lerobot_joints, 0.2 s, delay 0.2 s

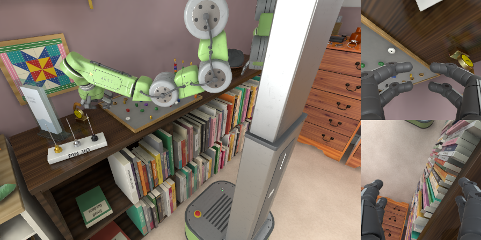R joints 62 -29 78 61 124 142 37, 252 -524 86, 0 -1 -100, 91 41 0, 126, tips 18 -74 147, 18 74 147, -18 74 147, -18 -74 147. L joints 40 -12 69 54 76 -128 -117, 508 395 130, 40 -30 -86, 65 76 4, 26, tips 18 21 131, 18 -21 131, -18 -21 131, -18 21 131. Torso joints 781. Base. Camera -303 664 549, 61 -57 -55, -69 -72 -3
{"right_j1.pos": 62.3, "right_j2.pos": -28.9, "right_j3.pos": 77.8, "right_j4.pos": 61.4, "right_j5.pos": 124.1, "right_j6.pos": 142.4, "right_j7.pos": 37.5, "right_grip.pos": 100, "right_thumb_x.pos": 18.4, "right_thumb_y.pos": -73.8, "right_thumb_z.pos": 146.7, "right_index_x.pos": 18.4, "right_index_y.pos": 73.7, "right_index_z.pos": 146.7, "right_middle_x.pos": -18.4, "right_middle_y.pos": 73.7, "right_middle_z.pos": 146.7, "right_ring_x.pos": -18.4, "right_ring_y.pos": -73.7, "right_ring_z.pos": 146.7, "left_j1.pos": 40.0, "left_j2.pos": -11.6, "left_j3.pos": 69.2, "left_j4.pos": 53.6, "left_j5.pos": 75.6, "left_j6.pos": -127.6, "left_j7.pos": -117.0, "left_grip.pos": 20, "left_thumb_x.pos": 18.4, "left_thumb_y.pos": 20.8, "left_thumb_z.pos": 130.6, "left_index_x.pos": 18.4, "left_index_y.pos": -20.7, "left_index_z.pos": 130.7, "left_middle_x.pos": -18.4, "left_middle_y.pos": -20.7, "left_middle_z.pos": 130.6, "left_ring_x.pos": -18.4, "left_ring_y.pos": 20.7, "left_ring_z.pos": 130.9, "t1.pos": 781.1, "forward.pos": 0.0, "left.pos": 0.0, "turn_left.pos": 0.0}

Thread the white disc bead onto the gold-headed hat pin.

{"right_j1.pos": 62.3, "right_j2.pos": -28.9, "right_j3.pos": 77.8, "right_j4.pos": 61.5, "right_j5.pos": 124.1, "right_j6.pos": 142.4, "right_j7.pos": 37.4, "right_grip.pos": 100, "right_thumb_x.pos": 18.4, "right_thumb_y.pos": -73.8, "right_thumb_z.pos": 146.7, "right_index_x.pos": 18.4, "right_index_y.pos": 73.6, "right_index_z.pos": 146.7, "right_middle_x.pos": -18.4, "right_middle_y.pos": 73.6, "right_middle_z.pos": 146.7, "right_ring_x.pos": -18.4, "right_ring_y.pos": -73.6, "right_ring_z.pos": 146.7, "left_j1.pos": 31.0, "left_j2.pos": -11.3, "left_j3.pos": 71.3, "left_j4.pos": 51.0, "left_j5.pos": 77.2, "left_j6.pos": -136.1, "left_j7.pos": -119.3, "left_grip.pos": 23, "left_thumb_x.pos": 18.4, "left_thumb_y.pos": 21.8, "left_thumb_z.pos": 130.6, "left_index_x.pos": 18.4, "left_index_y.pos": -22.2, "left_index_z.pos": 130.7, "left_middle_x.pos": -18.4, "left_middle_y.pos": -22.8, "left_middle_z.pos": 130.6, "left_ring_x.pos": -18.4, "left_ring_y.pos": 22.2, "left_ring_z.pos": 130.9, "t1.pos": 781.1, "forward.pos": 0.0, "left.pos": -0.1, "turn_left.pos": 0.0}
